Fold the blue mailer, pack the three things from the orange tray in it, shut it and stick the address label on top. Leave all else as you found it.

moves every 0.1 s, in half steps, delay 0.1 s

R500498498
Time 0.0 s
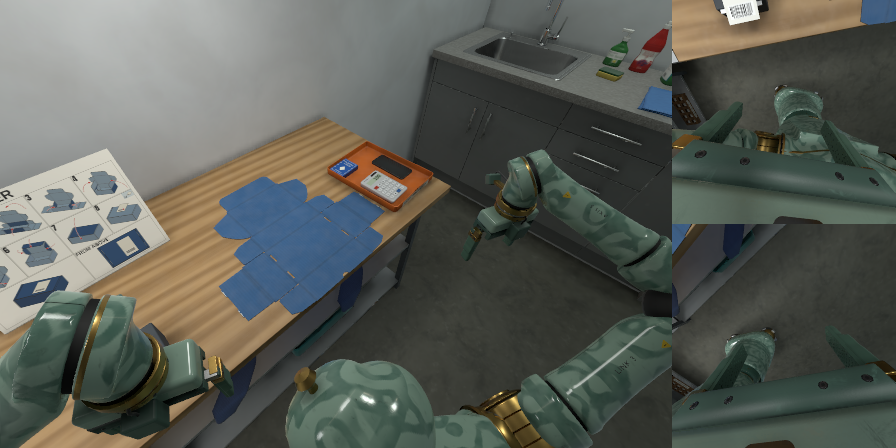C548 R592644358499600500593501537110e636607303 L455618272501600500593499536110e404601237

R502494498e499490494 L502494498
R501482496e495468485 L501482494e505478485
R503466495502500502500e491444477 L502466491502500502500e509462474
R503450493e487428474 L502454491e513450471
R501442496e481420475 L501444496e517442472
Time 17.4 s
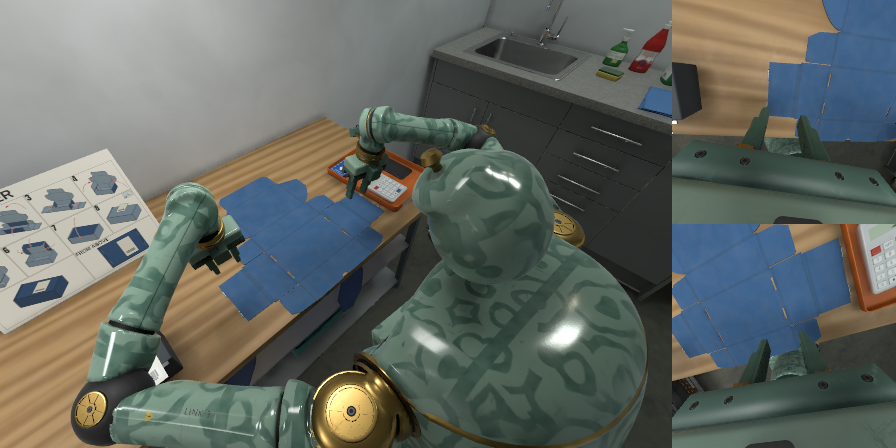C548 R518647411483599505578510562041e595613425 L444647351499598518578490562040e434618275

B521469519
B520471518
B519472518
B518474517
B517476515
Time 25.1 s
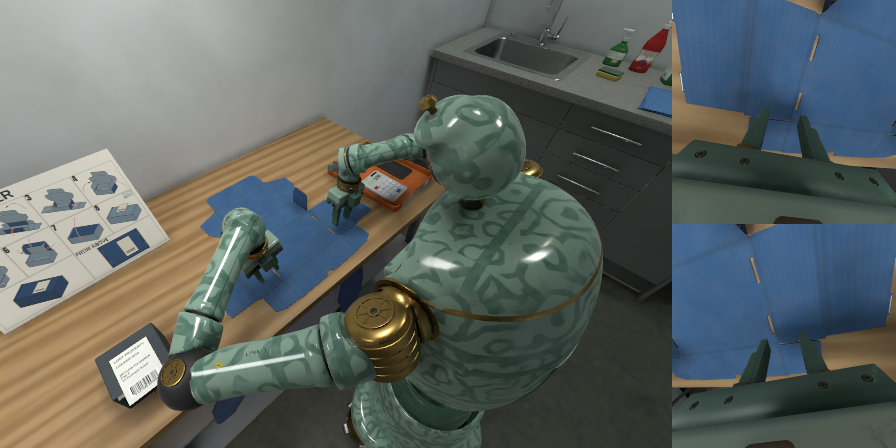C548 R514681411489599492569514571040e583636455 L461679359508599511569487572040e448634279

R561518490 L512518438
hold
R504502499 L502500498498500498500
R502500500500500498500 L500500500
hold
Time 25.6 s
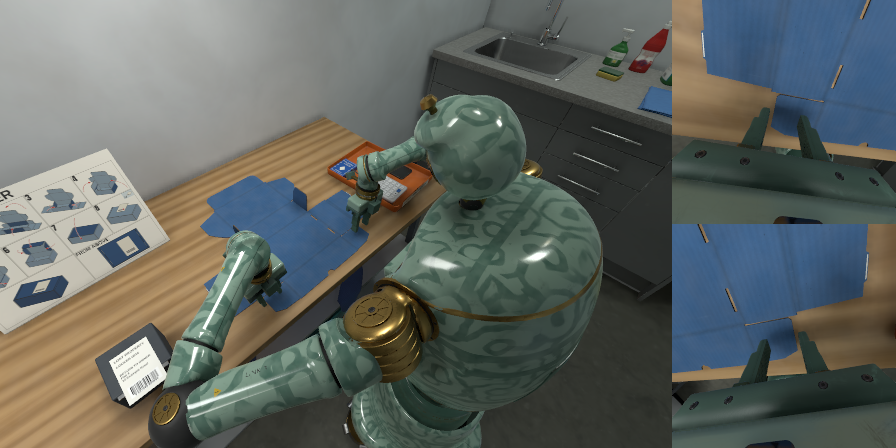C548 R524684410492599492569511572040e587636456 L463682349507599507569490572040e449633273

R502502500 L502502498
R502514502 L501514496
R504526501 L501526494
R504528499e507526494 L501528496
R502522498e505524493 L502522500
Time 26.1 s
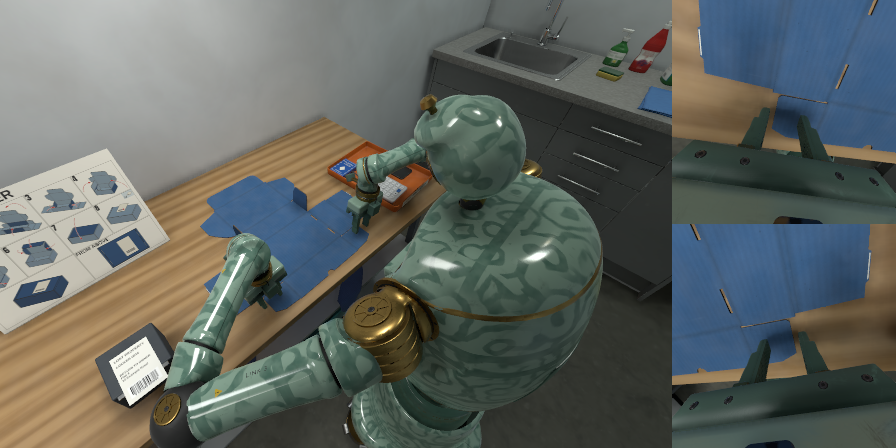C548 R525687410493599492569510572040e588639456 L463686348507599507569490572040e450634272

R500512498 L502512500
L502506500
hold
hold
R495506495 L507504505
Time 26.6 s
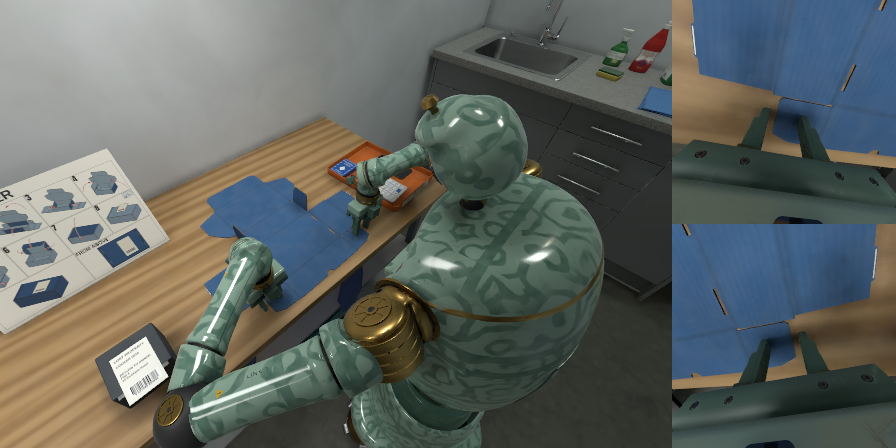C548 R525689410493600493569510572040e588640455 L463687348506600507569491572040e450635273

R490502490 L512504510
R485502485 L517502515
R484500483 L518500517
R489496488 L513496514
R492490491 L510490510504500497500
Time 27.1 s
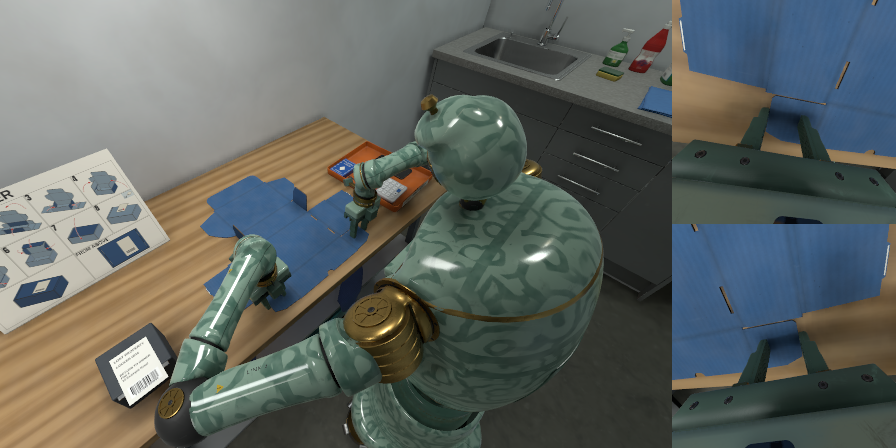C548 R523689408494600494569509572043e585640455 L465687350506600506569492572043e449636276

R492482489495498505500 L512482510507500494500
R493474487492498510500 L512476510510500490500
R491468486485500515507 L515470511517500482507
R489466484478500523500 L517466515522500477500
R483462479471500526500 L522464518527500472500
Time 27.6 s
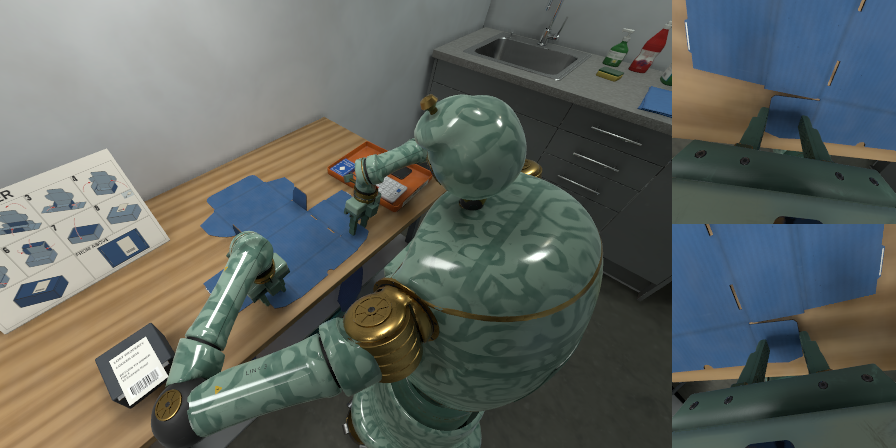C548 R522683408489599489568516571044e589638456 L465682350511599512568483571043e450633272

R478460474467498529500 L527462523531500469500
R473460467467498531500 L535462530532500467500
R465464460467500531500e526544489 L540466537532500467500
R460474455467498531500 L548476543532500465500
R457486449467498529500 L551488549530500467500
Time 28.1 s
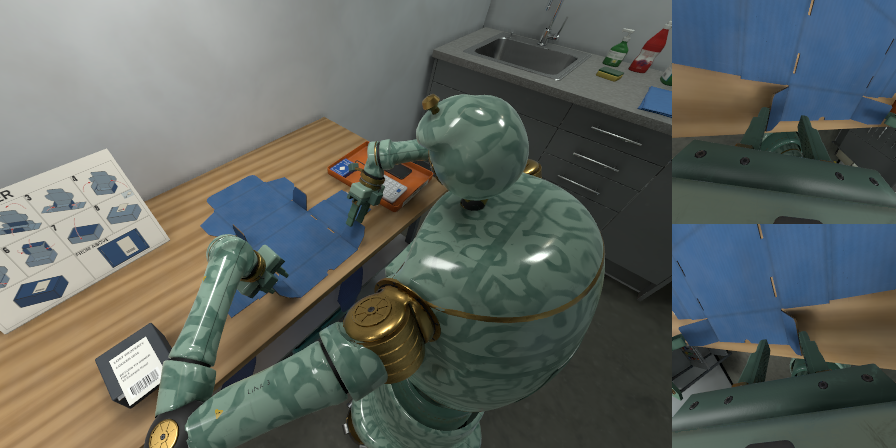C548 R517671402466588466560548564041e596644455 L470670355532588535561453563041e452631265

R455502450469500527500 L553506551529500470500
R455520450476500521500 L551524549523500475500
R456534454491500508500 L544536546509500492500
R463536458509500492500 L538534537492500510500
R473546469519500482500 L533544530482500520500
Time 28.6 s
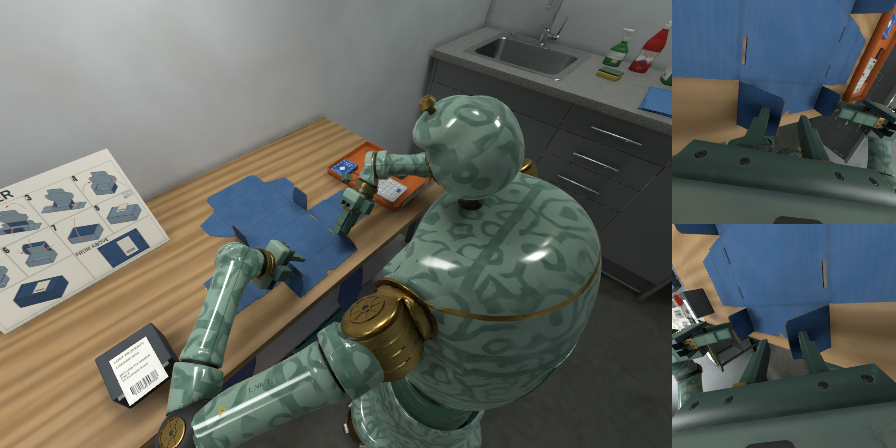C548 R506674391455576453552565555041e589654449 L482673367545576547553435555040e452639272

R480550480522500479500 L523550522480500520500
R487540488515500485500 L513540512485500515500
R494526493509500492500 L505526505492500510500
R499514496 L502514502
R500502500 L502502500
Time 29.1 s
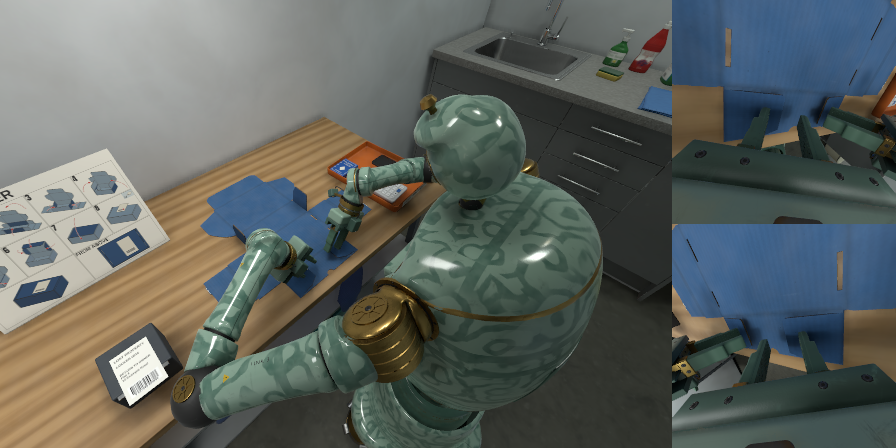C548 R502683386466587464560550563040e579653446 L486682371534587536560450563040e450643282

R500478498502500498500 L502480500498500500500e496496509
R500450498505502495500 L500452500495500503500e489480518
R502428500509500492500 L498428500493500507500
R502426508510500490500e462430512 L492426502490500510500
R479458539513500485500 L461458520485500515500
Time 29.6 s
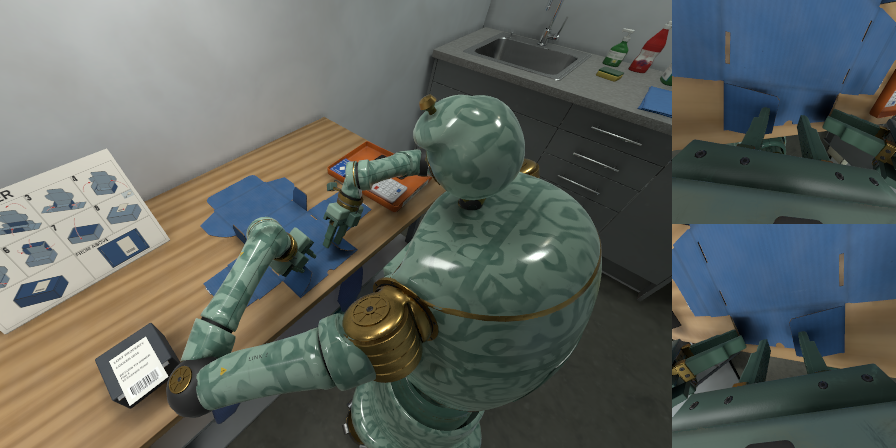C548 R502673387469590468562544565041e572641449 L486672371531590532562455565040e447636287

R455492572517500482500 L427492541481500518500
R460516594518500480500 L405516535479500518500
R485522599519500482500 L398522512481500518500
R518524598516500487500e527494515 L400524479487500515500
R542526596513500491500e552506524 L405526456490500512500
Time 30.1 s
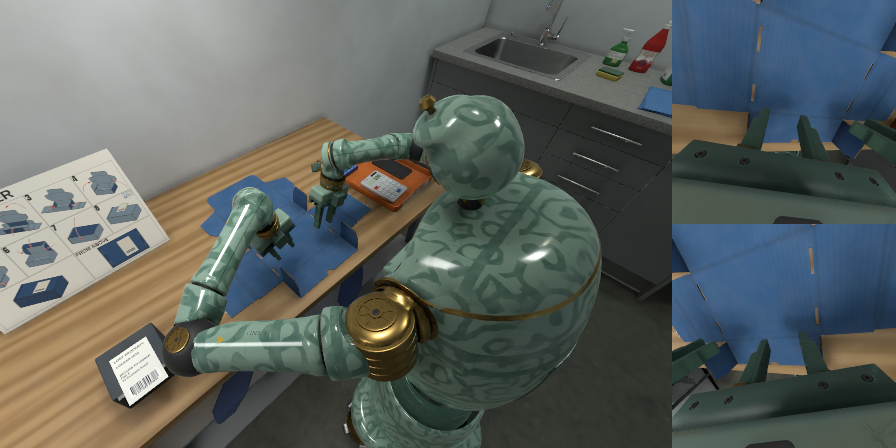C548 R496673407484597482567524570041e569633450 L465672377517597517567476570040e446631296

R557526591509500494500e565510528 L410526441492500510500
R563524587507500494500 L413526434493498507500
R564524587507500494500 L415524432493500506500
R566524585507500493500 L417524431493500506500
R564524587507502493500 L419524433493500507500
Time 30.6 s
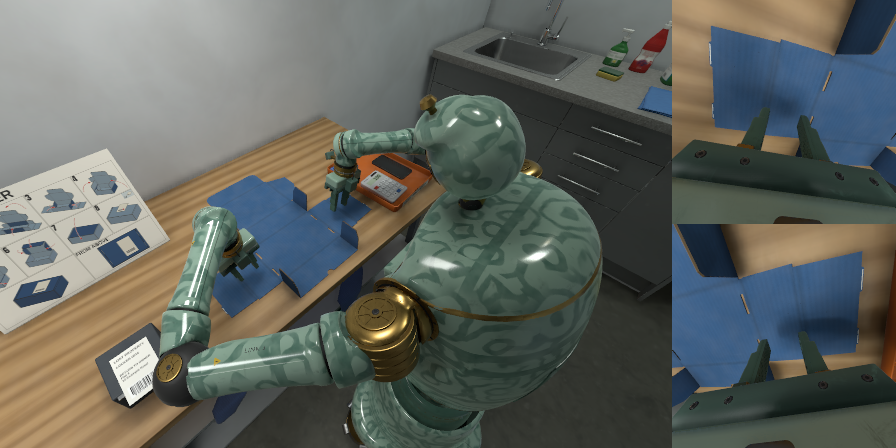C548 R510680431489599489568515572041e588635457 L442679361511599511568485571040e447631283

R561522580505502495500 L424522436495500507500
R539514549504500497500 L451514459497500505500
R516504519 L480504484
L498500498
hold
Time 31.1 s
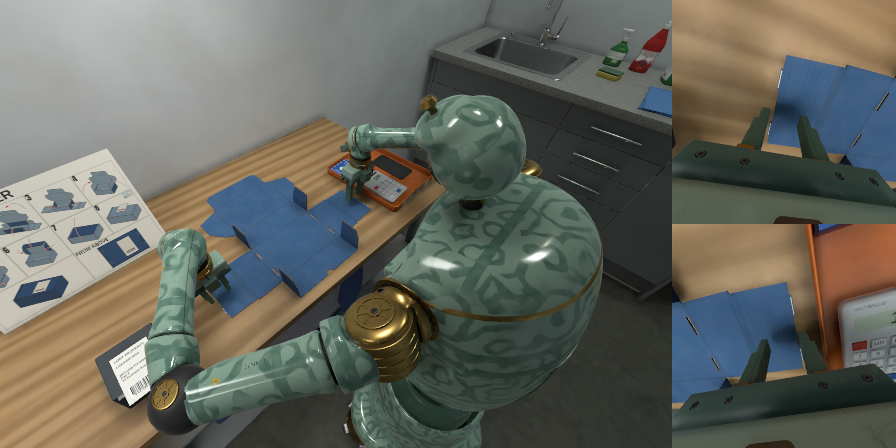C548 R520683444492599492568511572041e597635458 L429682350507599508569489572040e448631278

hold
hold
R500512502500502500500 L499512506
R503526504 L496524511500502500500
R503530504e503524493 L496528509
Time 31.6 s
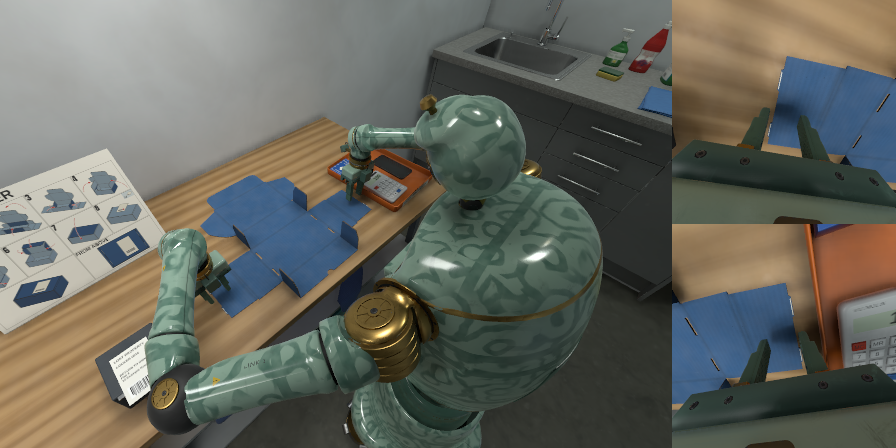C548 R520685445493599492569511572041e597636458 L429684351507599508569490572040e448632279

R500522502 L499522504
R497510495 L505512503
R494502491 L509504506
R489500486 L515502511
R487500484 L519502514
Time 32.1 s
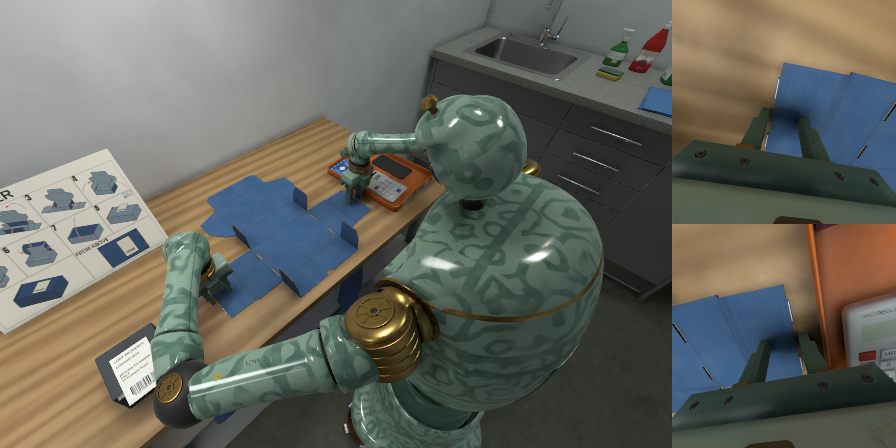C548 R520689444493599493569510572041e596639457 L429687353506600507569491571041e448633281

R490496490 L515498511
R492490491 L512492510
R494482491495500505500 L513484512505502493500
R494474489492500510500 L513476512510502490500
R491468486485500515500 L515470513517500484500
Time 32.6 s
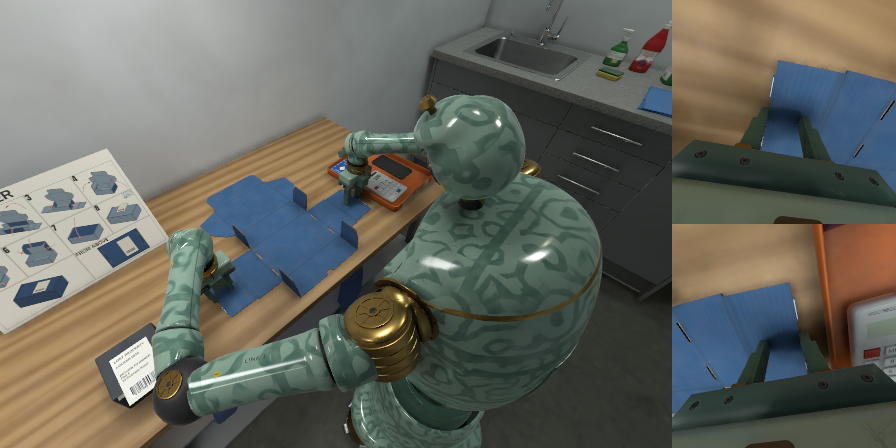C548 R519687444493599493569510571043e596637458 L430686354507600507569490571043e447633281

R487464484478500521500 L517464515522500479500
R483460479473500526500 L522460518525502473500
R478454474471500528500 L527456525529502470500
R471452465469498531500 L535454534532500467500
R461454457467498531500 L543456542532500467500
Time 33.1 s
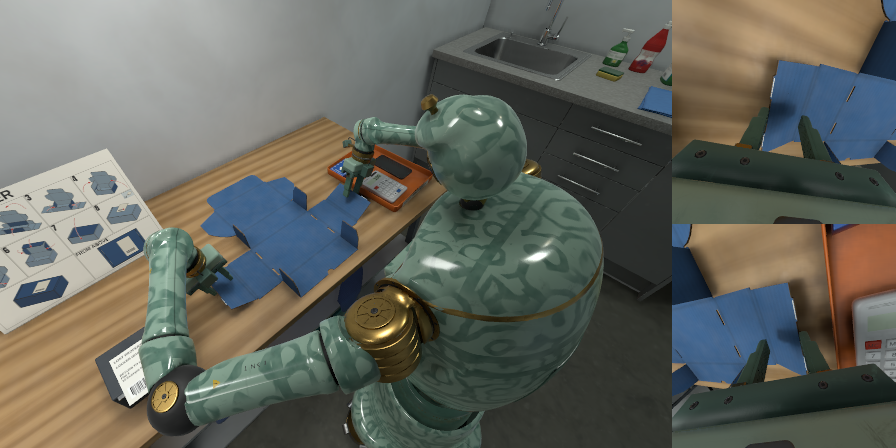C548 R517676441476594476566535567043e602637458 L432675356524594525565466567043e448630276

R453466448467500531500 L553468552532502467500
R448480443467500531500 L561482559530502467500
R445502442471500526500 L561506561527502470500
R450522447477500519500e481556477 L556526554522500477500
R474530475495500503500 L526534525505500495500
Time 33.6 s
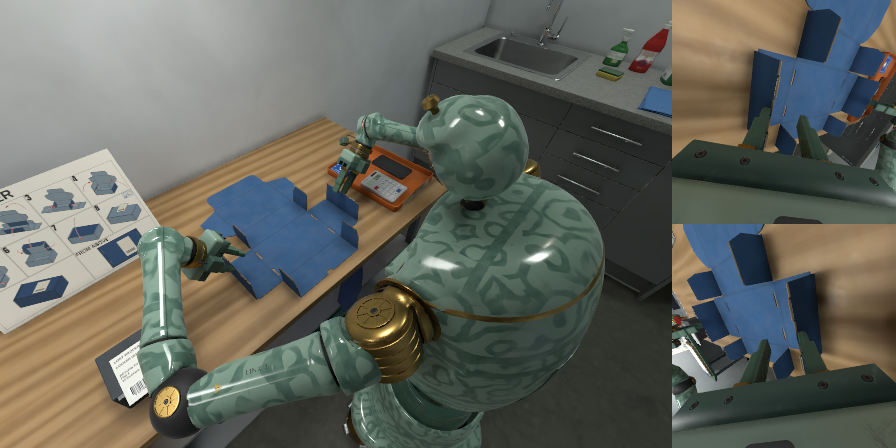C548 R505670429455577454554564555041e599646455 L444668368545577545554436555040e449636278

R507524505514500487479 L494524491488500513480
R532522528519500482500 L473520469482500520500
R541522541517500484500 L461520459483500518500
R546518546514500487500 L456518454485500515500
R543514542515500485480 L458516455484500513480
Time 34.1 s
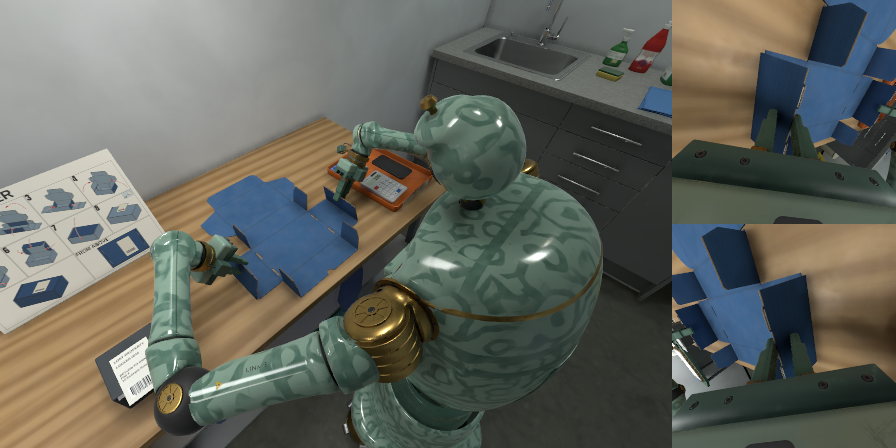C548 R509676433463585462559553561020e602643456 L440675364537585538560447561020e449634277

R525508522519500482500 L476506474483500518500
R499494496520500480500 L502494502482502520500
R490484490522500477500 L508484511478500523500
R489472488522500477500 L511470512476500523500
R487460484522500477500 L513458516476500523500
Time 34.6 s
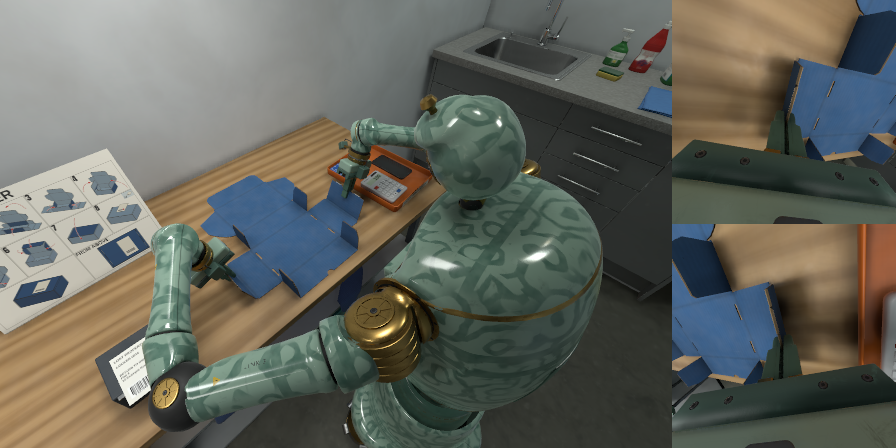C548 R512675436480596479567529568002e593634458 L437674361520596521566471569002e447629282

R482452481522500477500 L518450519478502523500
R474444471520500480500 L528444527480502520500
R466440462517500482500 L536440536483500518500
R460442455512500487500 L545442542488500511500
R455450450507500493500 L548450545493500507500
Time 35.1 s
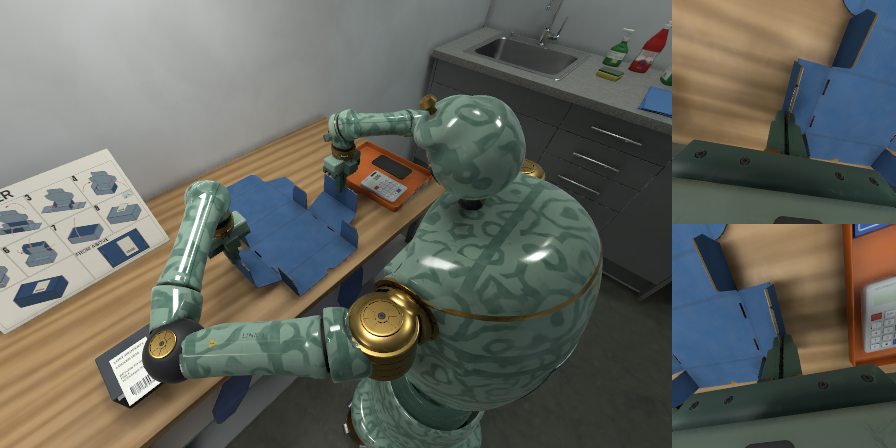C548 R506662430499600500570501571002e573616454 L443661367500600501570499572002e444618297

R453464448503500495500e434468464 L551462549497500505500
R453474450502500498500 L548474547498500502500
R469486467 L533486534
R489494486498498502538 L513494514502500498538
R515502511493498507500 L489502486507500493500e495522475
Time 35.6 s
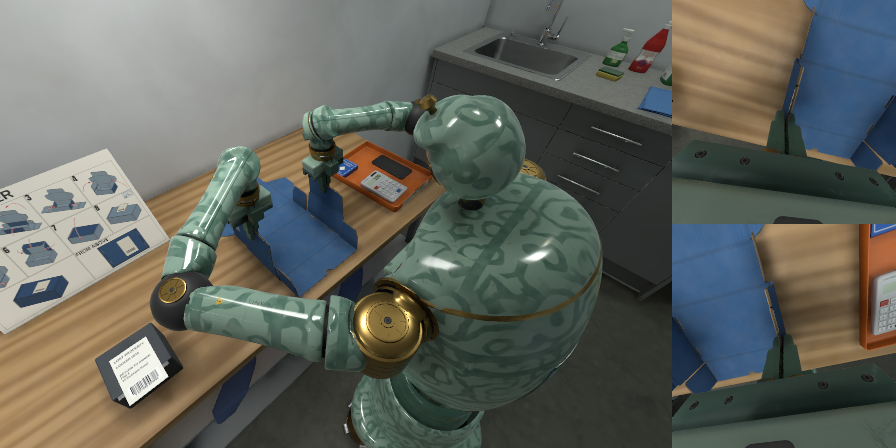C548 R496655420503600503570495571005e561610447 L453654377497600497570505571002e445612309

R533504532490500510540 L469504466512500489540
R540488539493500506540 L461488459507500494540
R537468533500500498500 L466468464498500502538
R524470520 L481472477
R510488508502500498500 L492488489
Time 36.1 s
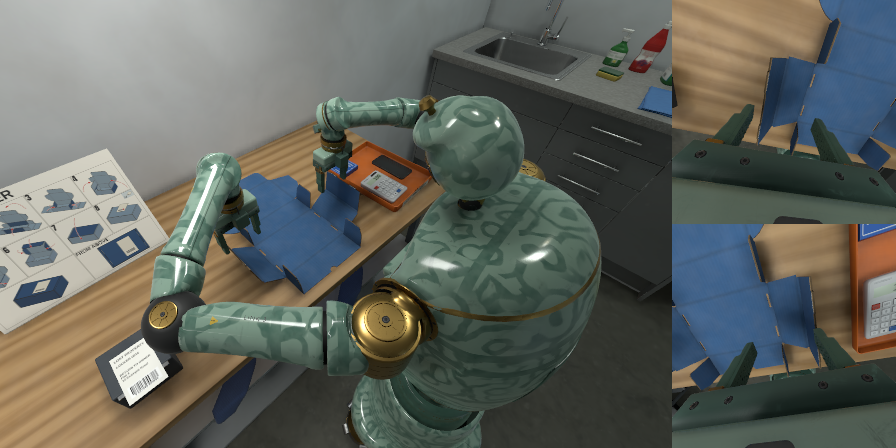C548 R504652427500600499570501571080e571609453 L445651370500600500570500571080e444612299

L498498498
hold
hold
hold
R484504499503486504460 L520504500500512500500
